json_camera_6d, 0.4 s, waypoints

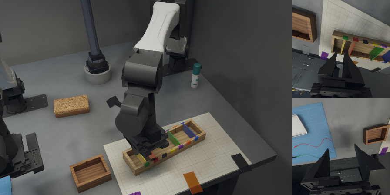R -295 149 650, 4 74 68, 90 -32 30, 75. L -20 137 758, 8 86 50, 85 -32 43, 20. Camera 656, 0 -75 -66
{"right": {"position": [-0.295, 0.149, 0.650], "rotation": [-0.433, -0.598, 0.674, 0.901, -0.318, 0.296], "gripper": 0.075}, "left": {"position": [-0.020, 0.137, 0.758], "rotation": [-0.528, -0.391, 0.754, 0.846, -0.320, 0.426], "gripper": 0.020}}

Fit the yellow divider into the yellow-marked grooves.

{"right": {"position": [-0.295, 0.149, 0.650], "rotation": [-0.433, -0.598, 0.674, 0.901, -0.318, 0.296], "gripper": 0.075}, "left": {"position": [-0.017, 0.153, 0.776], "rotation": [-0.522, -0.428, 0.738, 0.849, -0.347, 0.398], "gripper": 0.020}}
